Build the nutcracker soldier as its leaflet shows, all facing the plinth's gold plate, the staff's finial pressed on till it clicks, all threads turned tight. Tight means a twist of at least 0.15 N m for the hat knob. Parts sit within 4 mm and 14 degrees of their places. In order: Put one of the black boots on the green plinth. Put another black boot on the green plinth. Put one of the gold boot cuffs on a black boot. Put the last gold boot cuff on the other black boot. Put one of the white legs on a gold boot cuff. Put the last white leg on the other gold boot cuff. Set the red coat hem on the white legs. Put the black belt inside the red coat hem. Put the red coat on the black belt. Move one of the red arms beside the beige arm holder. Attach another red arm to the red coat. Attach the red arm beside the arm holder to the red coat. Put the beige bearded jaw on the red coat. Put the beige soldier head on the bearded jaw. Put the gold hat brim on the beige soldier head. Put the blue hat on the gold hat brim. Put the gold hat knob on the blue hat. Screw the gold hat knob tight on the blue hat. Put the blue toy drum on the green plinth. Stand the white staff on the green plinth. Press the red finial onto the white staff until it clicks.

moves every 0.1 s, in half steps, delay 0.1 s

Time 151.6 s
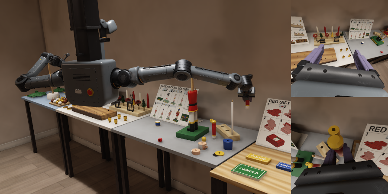C514 R650616686532564570591500458025e546557643 L362574838582548532537500407094e278578754

R500460500e500460500 L500462500e500460500
R500458500e500458500 L500458500e500460500
R500460500e500458500 L500458500e500458500
R500458500e500458500 L500458500e500456500
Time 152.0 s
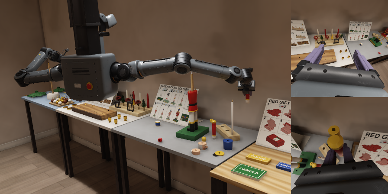C514 R650607686532564570591500458025e546548643 L362564838582548532537500407094e278569754

R500460500e500460500 L500460500e500458500
R500458500e500458500 L500460500e500460500
R500458500e500458500 L500458500e500458500
R500456500e500458500 L500456500e500458500
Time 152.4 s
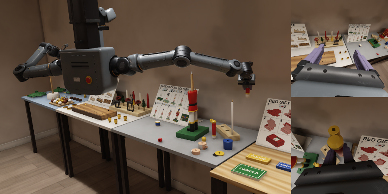C514 R650598686532564570591500458025e546539643 L362555838582548532537500407094e278559754

R500462500e500462500 L500462500e500460500
R500462500e500462500 L500462500e500462500
R500462500e500460500 L500460500e500462500
R500458500e500458500 L500460500e500458500
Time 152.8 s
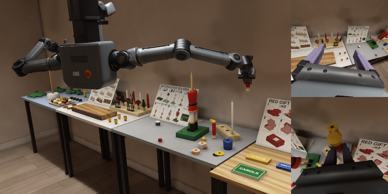C514 R650589686532564570591500458022e546530643 L362546838582548532537500407094e278550754

R500458500e500458500 L502458501e500458500
R500458500e500460500 L500460500e500458500
R500462500e500462500 L500462500e500462500
R501462498e500462500 L500462500e500462500
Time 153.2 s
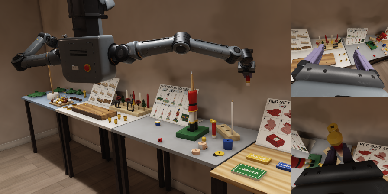C514 R650580686532564570591500458022e546521643 L362537838582548532537500407094e278541754

R500460500e500458500 L500458500e500458500
R500460500e500458500 L500460500e499456497
R500464500e500462500 L500466500e500460496
R500470500e500468500 L500472500e500466496
